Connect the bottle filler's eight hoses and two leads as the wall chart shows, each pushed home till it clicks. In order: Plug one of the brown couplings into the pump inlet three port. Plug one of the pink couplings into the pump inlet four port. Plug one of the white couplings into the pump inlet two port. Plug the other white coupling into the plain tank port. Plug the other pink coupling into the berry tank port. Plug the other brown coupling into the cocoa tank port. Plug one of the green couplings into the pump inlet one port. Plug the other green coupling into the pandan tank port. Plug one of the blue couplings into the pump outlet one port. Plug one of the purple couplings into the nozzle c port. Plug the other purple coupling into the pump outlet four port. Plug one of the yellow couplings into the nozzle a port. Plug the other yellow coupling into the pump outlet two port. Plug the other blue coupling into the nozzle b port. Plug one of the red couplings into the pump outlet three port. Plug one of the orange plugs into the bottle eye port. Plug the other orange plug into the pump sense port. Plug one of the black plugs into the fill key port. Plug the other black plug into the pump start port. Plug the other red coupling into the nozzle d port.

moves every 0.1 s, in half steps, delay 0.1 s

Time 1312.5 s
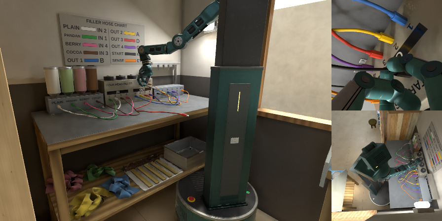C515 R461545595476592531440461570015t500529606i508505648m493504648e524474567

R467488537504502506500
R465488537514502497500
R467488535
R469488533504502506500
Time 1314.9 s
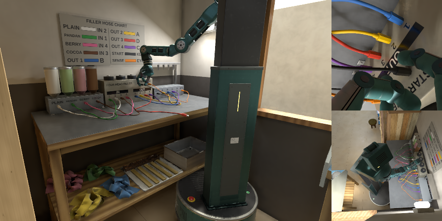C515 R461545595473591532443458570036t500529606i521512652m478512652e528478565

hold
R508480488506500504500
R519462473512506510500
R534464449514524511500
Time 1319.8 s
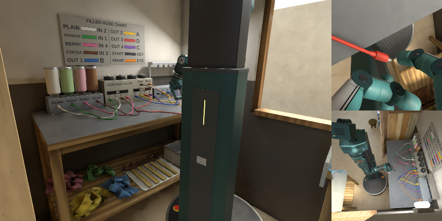C515 R526563516526596493592473473035t500529606i521512652m480512652e579501476

B482501466
B487501476
B491501484
R500502502 B496501492
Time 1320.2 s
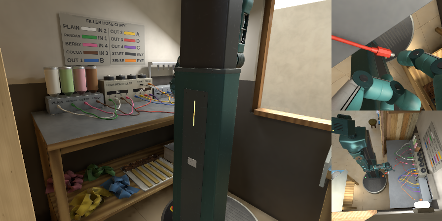C515 R526563514526596490589473463035t500529606i521512652m480512652e575501469

hold
R500500500
hold
R502500500500498500500
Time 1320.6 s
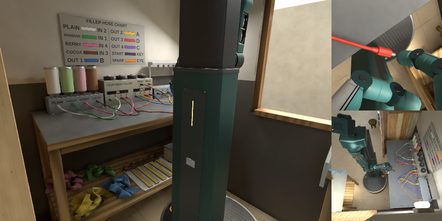C515 R525563514525596490589473462035t500529606i521512652m480512652e574501468

R500500500
hold
hold
hold
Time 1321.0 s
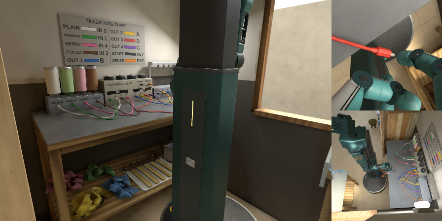C515 R526563514526596490589473463035t500529606i521512652m480512652e574501468

hold
R498520494500498498500 B500500500
R494540490498496498500
R494548490498496498500
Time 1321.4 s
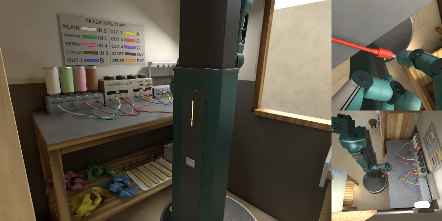C515 R525566513527596490589472464034t500529606i521512652m480512652e574501468

R496544494498496498500
R498538498
R500530500
R500516498
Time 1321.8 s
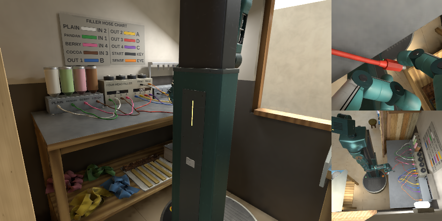C515 R525575512528595489589470466035t500529606i521512652m480512652e572501469

hold
hold
hold
Ri491495500m508495500
Ri479488490m521488489
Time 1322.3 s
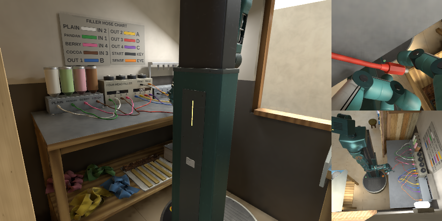C515 R525576512528595489589470466035t500529606i521512652m480512652e572501469

Ri477487486m523487486
Ri478487484m522487484
Ri478487484m522487484
hold
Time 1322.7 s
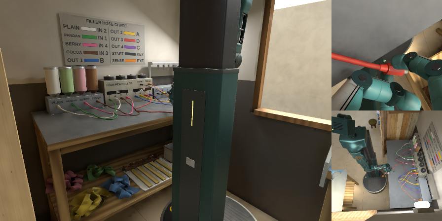C515 R525576512528595489589470466022t500529606i513507650m488507650e572501469

hold
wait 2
R500480502498500496500
R500458504496498492500
R506446510496488488500
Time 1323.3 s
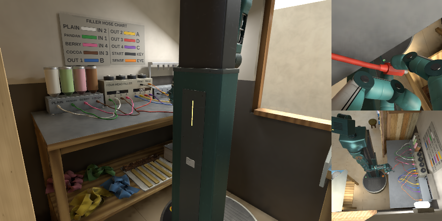C515 R525575512529595489589469466022t500529606i513507650m488507650e572501470

R513444521497478486500
R521446531497468486500
R525450537496460488500
R525456535498460490500
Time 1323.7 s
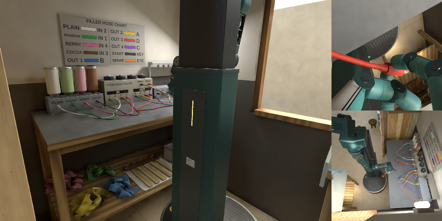C515 R528563516539592492590460481022t500529606i513507650m488507650e569500473

R521464527500468492500
R513480515500482494500
hold
R500500500
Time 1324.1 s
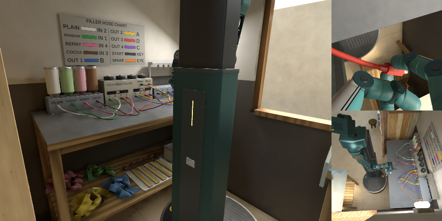C515 R532555522545589501589455502022t500529606i513507650m488507650e568500475

hold
hold
R500500500 B502500505
B507500513
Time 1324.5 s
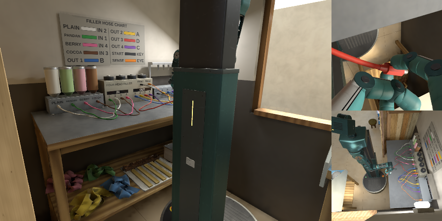C515 R532555523546589501589454502022t500529606i513507650m488507650e567500475

B512500523
B517500531
B522501540
B526501548
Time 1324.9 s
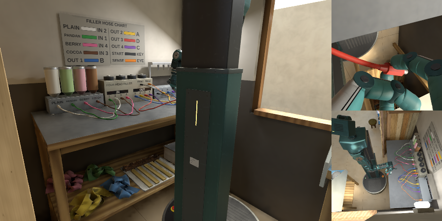C515 R531555523545589504589454508022t500529606i513507650m488507650e569500478

B529501554
B532502560
R498500500 B536502568
B538502571
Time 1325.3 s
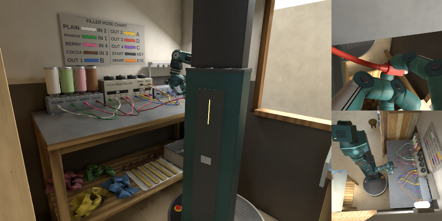C515 R529555527544589512586454523022t500529606i513507650m488507650e574500489

B540503576
B541503579
R500500500500498500500 B541503579
B542503580
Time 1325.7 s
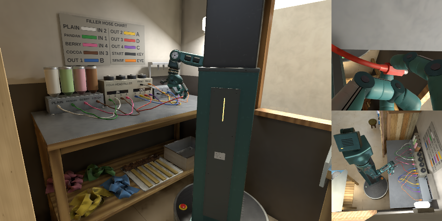C515 R525555530540589521579455542022t500529606i513507650m488507650e577500504

B541503581
B541503578
B539503575
B537503570
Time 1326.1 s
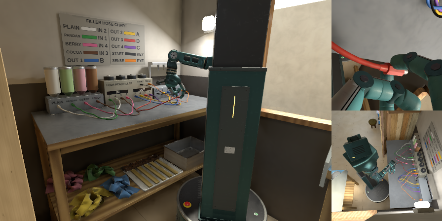C515 R520555533534589531566454560022t500529606i513507650m488507650e577500520

B533503565
B530502558
R498500498 B527502550
B524502543
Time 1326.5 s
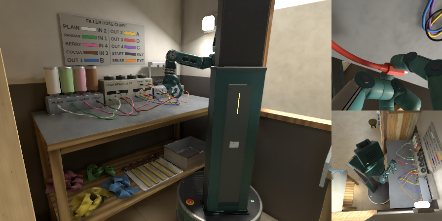C515 R515555534527589537552455572022t500529606i513507650m488507650e574500533

R500500500 B519502536
B514501526
B509501517
R500500498500502500500 B504501509
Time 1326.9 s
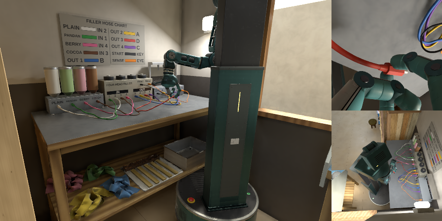C515 R512555535522589540544455578022t500529606i513507650m488507650e571500540

hold
hold
R519500521500502500500 B500500500
R538502543500504500500
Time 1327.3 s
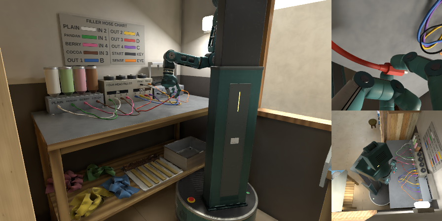C515 R512555535522589540544454578022t500529606i513507650m488507650e571500541

R554502558500506500500
R560502566500508500500
R562502566500508500500
R562502566502506500500
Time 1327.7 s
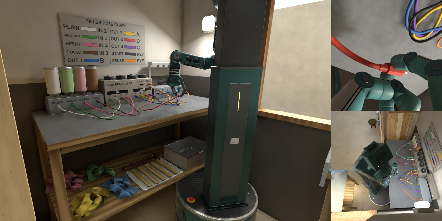C515 R522556547524589538547455576022t500529606i513507650m488507650e582501544

R560502566502504500500
R557502570
R549502576502492500500
R541502580502480498500
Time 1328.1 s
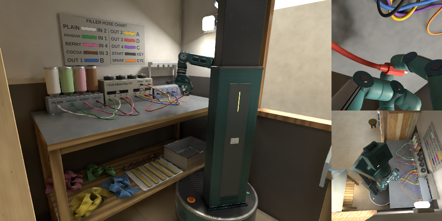C515 R535556562525589537550455574022t500529606i513507650m488507650e595500541

R533500583502472498500
R531500585502468500500
R529500587502468500500
R529500587502468498500
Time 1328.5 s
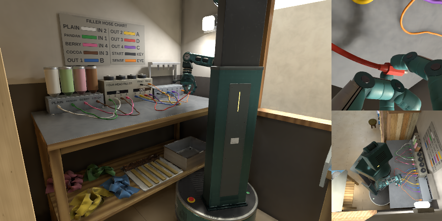C515 R543556579517589541536455582022t500529606i513507650m488507650e596499535

R525496591504466496500
R518492595508468496500
R508484600518474497500
R496478604524478497500
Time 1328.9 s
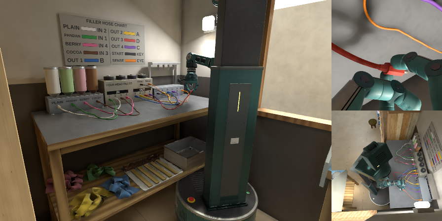C515 R549556599508588547515453587022t500529606i513507650m488507650e588500536

R490482608520478497500
R488490612510480498500
R488502614500480500500
R488514612492480500500
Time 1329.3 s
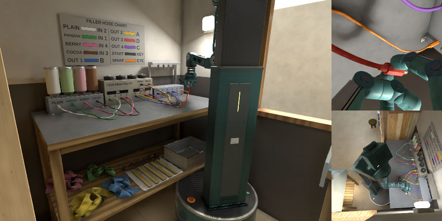C515 R547552623500581558501442581022t500529606i513507650m488507650e580501547

R486524604484476497500
R485528587482470497500
R482522553488462498500
R479516523494456498500
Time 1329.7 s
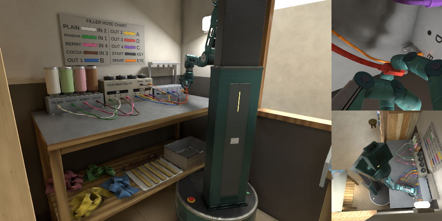C515 R544557645491587549484450585022t500529606i513507650m488507650e571496570

R478512509496454498500
R480510509498454498500
R482510509498458498500
R484510509498466500500
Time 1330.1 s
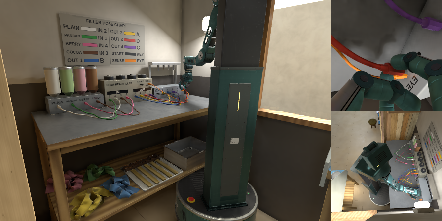C515 R539560649477589540456454577022t500529606i513507650m488507650e568493578

R490506506498480500500
hold
hold
hold
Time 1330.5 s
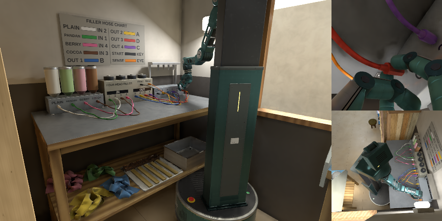C515 R537562650471589535443455569022t500529606i513507650m488507650e567491581

R496504504500500498500
R494510510500498498500
R491512514498496498500
R492512512
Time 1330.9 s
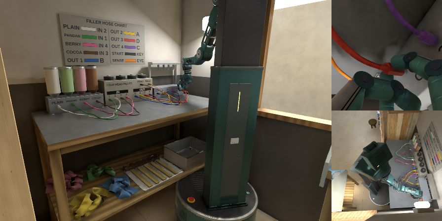C515 R536562651471589535443455569022t500529606i513507650m488507650e566490583

R492510512498498500500
R494510510498498500500
R494506510500498498500
R494502506
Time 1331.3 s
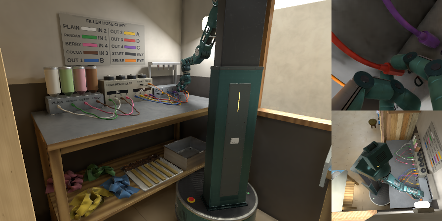C515 R534565653471590533441456568022t500529606i513507650m488507650e564487588

R494500506
R496500506
R496500506
R496500506498500502500
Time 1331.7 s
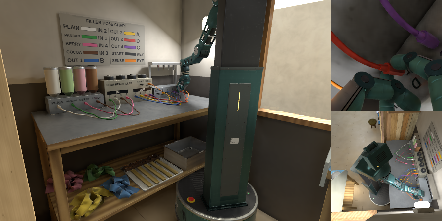C515 R533565654472590533441457568022t500529606i513507650m488507650e563485590

R496500506494500508500
R498498506492500512500
R496498506498500504500
R496498506508500492500
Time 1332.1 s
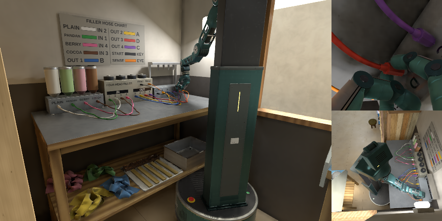C515 R532565655468590529443457570022t500529606i513507650m488507649e563483593

R496500506508500490500
hold
R496498506
hold
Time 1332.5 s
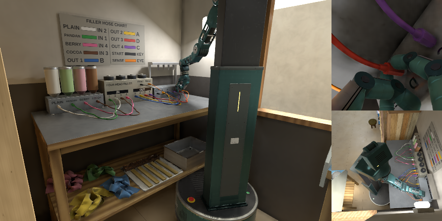C515 R532566655471590532441457568022t500529606i513507650m488507649e562483592

R496498506500500502500
R492500512494500510500
R487498520489500514500
R485496523500500504500
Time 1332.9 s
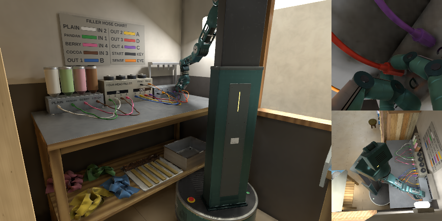C515 R532566656469590530442457569022t500529606i513507650m488507649e562482594

R483494521512500488500
R479494523521500481500
R477492525519500483500
R479494527506500498500
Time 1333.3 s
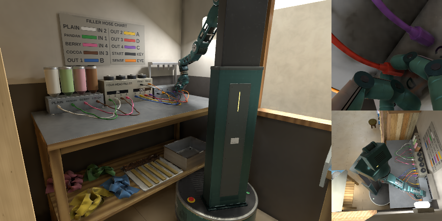C515 R531566657474591533439458568022t500529606i513507650m488507649e559480595

R479494531495500514500
R481494533491500526500
R483496527493498524500
R481492525506500504500
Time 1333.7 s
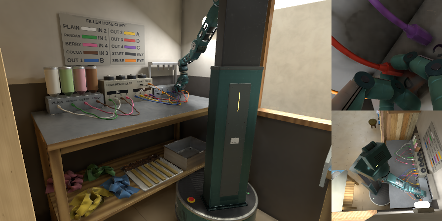C515 R530566658470590530442458569021t500529606i513507649m489507648e559476599

R479490523515500483500
hold
R481492523504500500500
R487494518502500506500
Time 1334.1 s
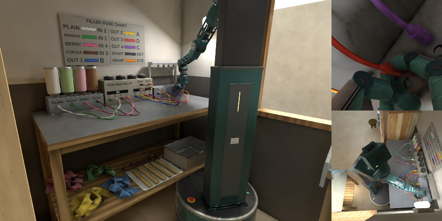C515 R530566658474591532439459568022t500529606i513508649m489506648e558477598

R494496510
R498496504
R500498500
R500498500
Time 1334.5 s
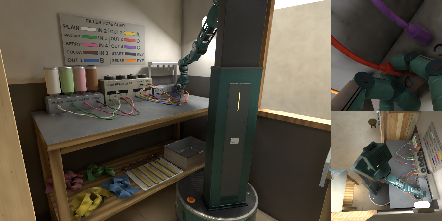C515 R531566658471590532440457568022t500529606i513508650m489507649e560480595

hold
hold
Ri494497495m505497495
Ri511507498m489506498
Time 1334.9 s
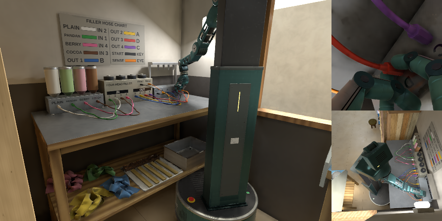C515 R531566658471590533440457568022t500529606i513508650m489507649e560481595

hold
Ri511506497m489506497
Ri506503501m490506501
Ri500500502m489506504
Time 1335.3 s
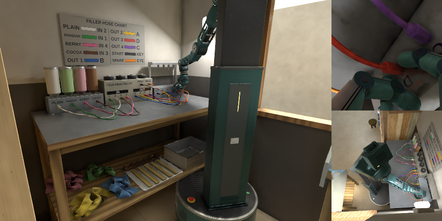C515 R531565658471590533440456567036t500529606i523513647m480511646e560481594

Ri497498503m492504506
Rm498501505
Ri497498501m503498504
Rm506496503
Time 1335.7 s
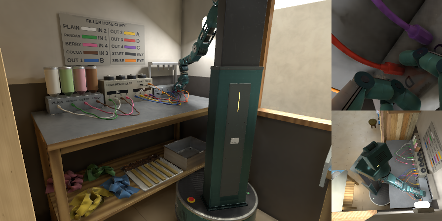C515 R531565657472590533441456568040t500529606i523513650m474515650e561481594

Rm509495501
Rm509495497
Rm505497494
R500500498i500500501m499501497
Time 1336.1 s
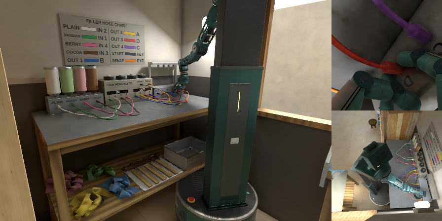C515 R531565658471590533441456568033t500529606i521512650m483510652e560481594

R504492494502500502500m495503502
R513478484508500508500i499500502
R521466475512500510500m497502503
R534456459514502511500
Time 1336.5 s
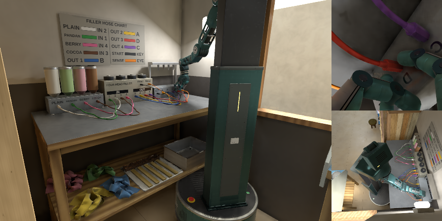C515 R532563657469588535442453566034t500529606i521512651m481511651e563485589

R544452446512502510500
R554450434510502510500
R561448426510502508500
R561448424510502506500
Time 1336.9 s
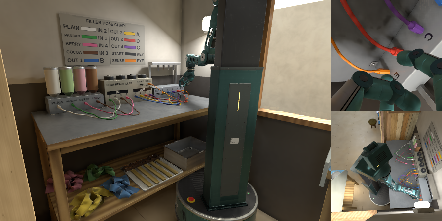C515 R540553646463583543446443563035t500529606i521512652m479512652e573496570

R561448424508502506500
R550456436506502506500
R538470455506502506500
R521484475
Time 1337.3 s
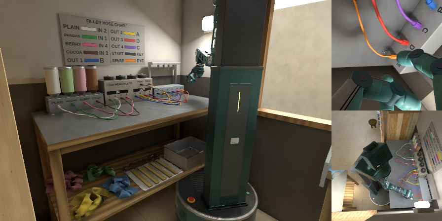C515 R553542630460578548450437560035t500529606i520512652m479512652e580501550

hold
R500500500
hold
hold
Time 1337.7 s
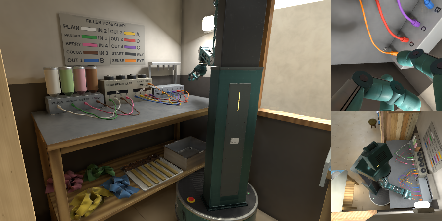C515 R555540627459576550451436559035t500529606i520512652m479512652e581501546

hold
hold
hold
hold
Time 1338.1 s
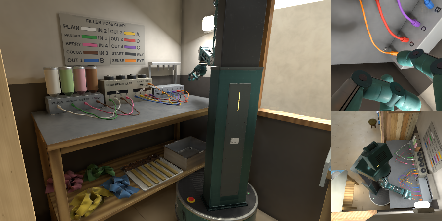C515 R556539627459577550451436559035t500529606i520512652m479512652e581501546

hold
hold
hold
hold
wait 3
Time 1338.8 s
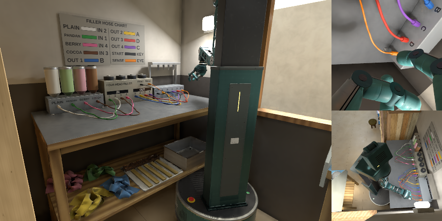C515 R555540627459577550451436559035t500529606i520512652m479512652e581501546

hold
